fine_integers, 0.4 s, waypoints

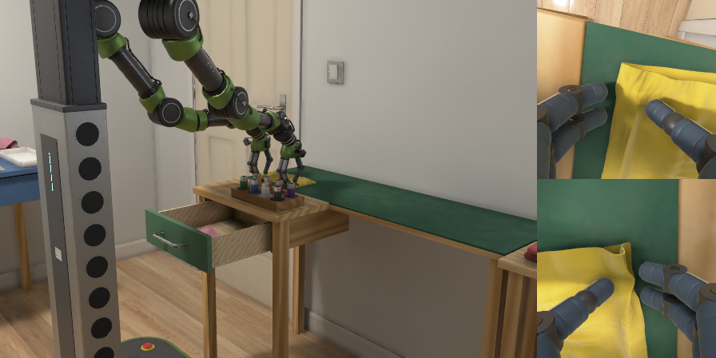R 720 9 806, 1 0 -100, -100 3 -1, 21, tips 0 -19 145, 12 19 146, -12 19 146. L 715 183 806, 1 -1 -100, 99 12 1, 32, tips 0 25 145, 12 -24 147, -12 -23 146. Base. Camera -716 -1579 1337, 62 75 -24, 77 -64 0
72007,923,80568,-21832,22506,-118,2099,0,-1925,14540,1151,1888,14615,-1151,1879,14625,71456,18276,80593,20743,23484,0,3185,0,2519,14528,1151,-2412,14651,-1151,-2339,14625,0,0,0

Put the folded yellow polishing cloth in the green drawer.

72049,1037,79913,-21793,22526,-163,2198,0,-1999,14562,1152,1942,14618,-1151,1932,14628,71500,18392,79975,20748,23488,118,3156,0,2525,14523,1151,-2423,14645,-1152,-2281,14631,4,-6,1
